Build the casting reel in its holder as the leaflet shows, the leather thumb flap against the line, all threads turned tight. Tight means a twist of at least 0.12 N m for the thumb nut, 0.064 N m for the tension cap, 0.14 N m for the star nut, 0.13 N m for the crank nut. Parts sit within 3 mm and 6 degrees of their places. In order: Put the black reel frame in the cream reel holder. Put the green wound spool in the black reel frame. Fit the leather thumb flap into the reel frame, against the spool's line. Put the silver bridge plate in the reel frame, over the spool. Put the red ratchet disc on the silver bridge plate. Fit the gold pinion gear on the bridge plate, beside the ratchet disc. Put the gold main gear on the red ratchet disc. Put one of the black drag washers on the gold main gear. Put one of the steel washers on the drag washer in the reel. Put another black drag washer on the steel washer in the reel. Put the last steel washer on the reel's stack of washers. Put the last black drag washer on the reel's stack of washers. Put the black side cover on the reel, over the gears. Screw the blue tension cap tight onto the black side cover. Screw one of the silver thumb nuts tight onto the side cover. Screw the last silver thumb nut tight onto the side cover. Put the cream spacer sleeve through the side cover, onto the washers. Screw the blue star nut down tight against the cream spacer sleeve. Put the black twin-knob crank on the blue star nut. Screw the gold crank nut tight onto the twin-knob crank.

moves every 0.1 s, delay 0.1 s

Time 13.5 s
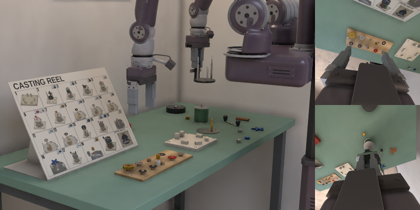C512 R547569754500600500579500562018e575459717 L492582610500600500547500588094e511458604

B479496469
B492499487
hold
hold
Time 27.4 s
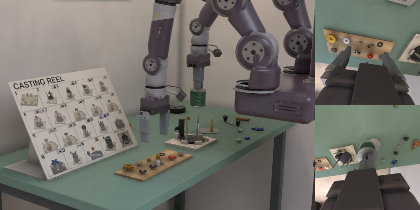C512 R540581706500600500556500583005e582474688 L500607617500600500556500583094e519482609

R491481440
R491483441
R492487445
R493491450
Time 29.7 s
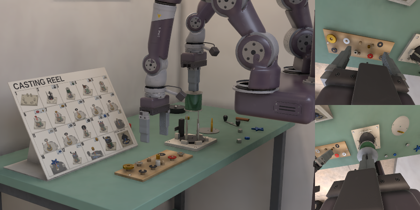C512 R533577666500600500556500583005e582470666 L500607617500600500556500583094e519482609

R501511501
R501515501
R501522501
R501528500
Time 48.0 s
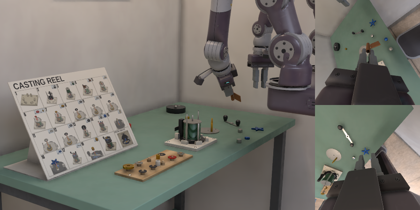C512 R603585732500600500598500519023e627466709 L564581678528571565521561424011e561472632

L492501493505531528500
L493501493505532528500
L492501492504533528500
L492501492503534527500
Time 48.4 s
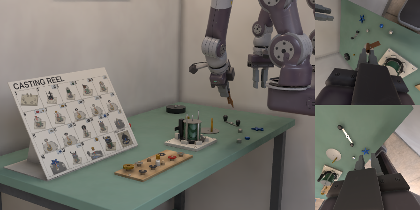C512 R603585732500600500598500519023e627466709 L561582676525577558465564431011e563471630

L492501493503534526500
L492501492503536525500
L492500492503537524500
L492500492502536523500
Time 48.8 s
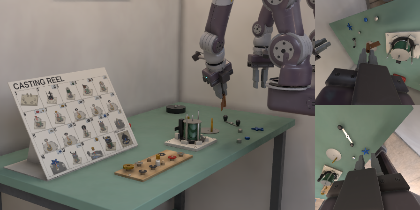C512 R603585732500600500598500519023e627466709 L557582673522584550416542466011e566469629

L492501492502537523500
L492501492501537521500
L492500493501538520500
L492500493500539520500
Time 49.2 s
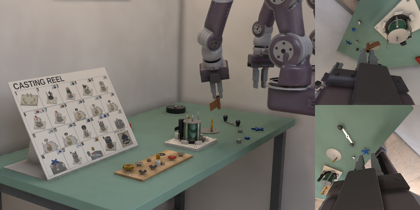C512 R603585732500600500598500519023e627466709 L553583670518589542402512517011e568469628

L492501492500539518500
L492501491500539517500
L491501491499540516500
L491500492499540516500
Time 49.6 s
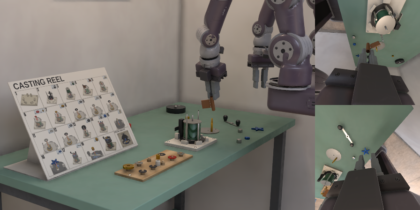C512 R603585732500600500598500519023e627466709 L550583667515593533428488568011e569469628

L491501492498540515500
L491501492498541514500
L492501492497541512500
L493501492497542511500
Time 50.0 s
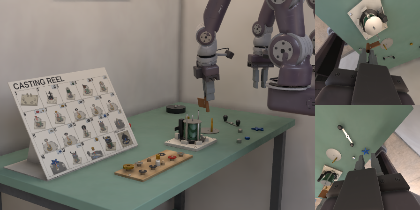C512 R603585732500600500598500519023e627466709 L546584664510597523481479596011e569469628

L493501492497541510500
L493501492496542510500
L494501493495542509500
L495501494495542507500
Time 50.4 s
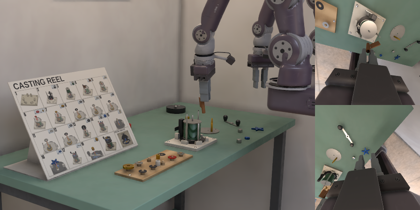C512 R603585732500600500598500519023e627466709 L542585661506599514543485589011e569469629

L495502494495542506500
L494502494495540505500
L494505493495533504500
L493507493496524502500
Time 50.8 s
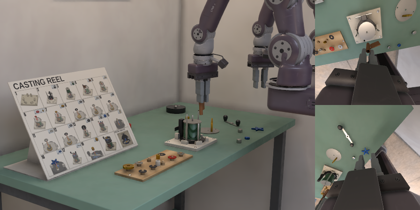C512 R603585732500600500598500519023e627466709 L540586659502600504588496548011e569470631

L495509495498513501500
L498508498
L501505499
hold
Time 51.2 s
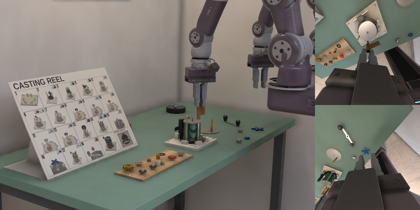C512 R603585732500600500598500519023e627466709 L537589657501600500596499527011e566473633

hold
hold
hold
hold
hold
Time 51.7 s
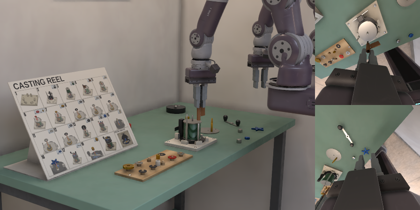C512 R603585732500600500598500519023e627466709 L537590657500600500596500527011e566473633

hold
hold
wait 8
L501500498501503501500
L502501496502505501500
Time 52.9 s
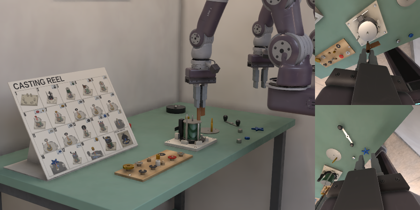C512 R603585732500600500598500519023e627466709 L538590657500600500596500527011e566473633

L502503496
L501506498501501501500
L500507500
L500506500
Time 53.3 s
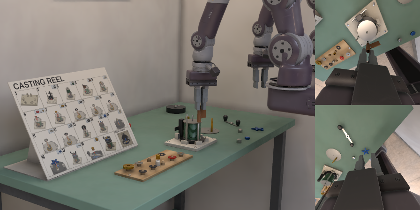C512 R603585732500600500598500519023e627466709 L538592656499600502597501523011e565473633

hold
hold
hold
L501506499
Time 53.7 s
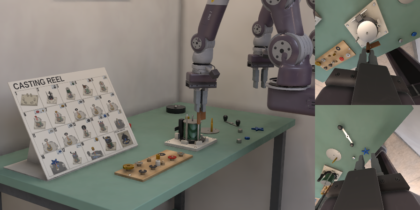C512 R603585732500600500598500519023e627466709 L538593656499600502597501523011e565474634

L501514499
L501523499
L501527500500499500500
L501523500500491500500
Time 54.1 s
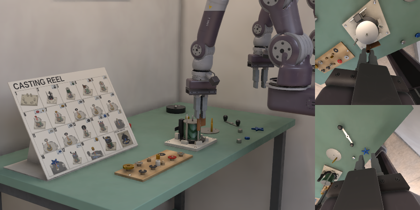C512 R603585732500600500598500519023e627466709 L538601656499600502597501523011e562478636

L502515500501484500500
L503510500501485500500
L502507500500491500500
hold
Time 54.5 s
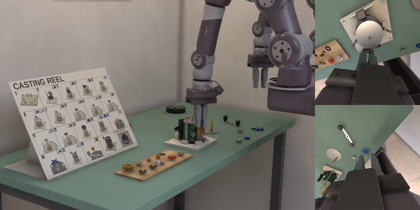C512 R603585732500600500598500519023e627466709 L538607656499600502592500540010e558484640

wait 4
L500499500
hold
hold
hold
L501499500501496500500
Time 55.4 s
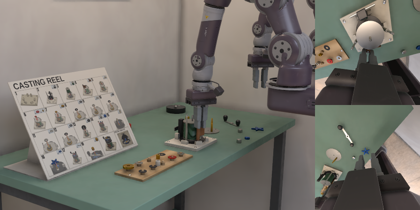C512 R603585732500600500598500519023e627466709 L538608656499600502591500542010e557484640

L501499500501493500500
L502500500500491500500
L502500500500492500500
L501499500500495500500
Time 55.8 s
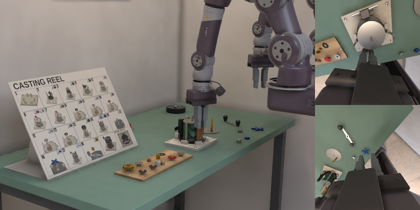C512 R603585732500600500598500519023e627466709 L538608656499600502587500549010e557484640

hold
hold
hold
L501499500500500500510
hold
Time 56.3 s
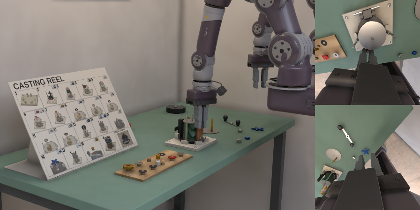C512 R603585732500600500598500519023e627466709 L539608656499600502585500553010e558484640

hold
hold
L501497499
L501491499
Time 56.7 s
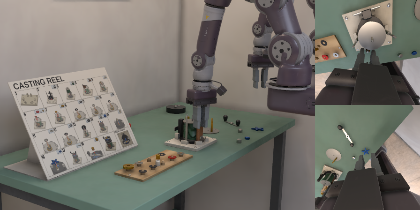C512 R603585732500600500598500519023e627466709 L539608657499600502585500553020e558484640

L504485503500500500510
L512481511
L522484523
L530492536500501500500
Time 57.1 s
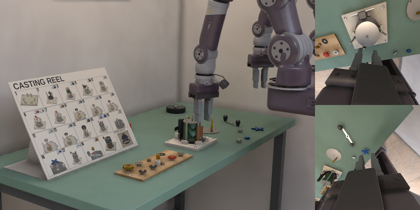C512 R603585732500600500598500519023e627466709 L542602660499600502585500553030e562480640

L532499546
L527502551499502499500
L520502554
L512502556500501499500
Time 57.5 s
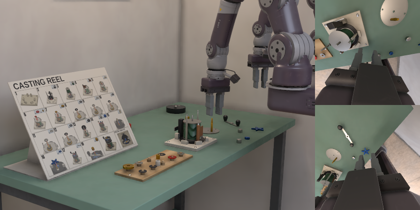C512 R604585732500600500598500519023e627466709 L553601679499600500586501551030e571481650

L505502554
L499503549501501499500
L496506539
L496511528501501500500
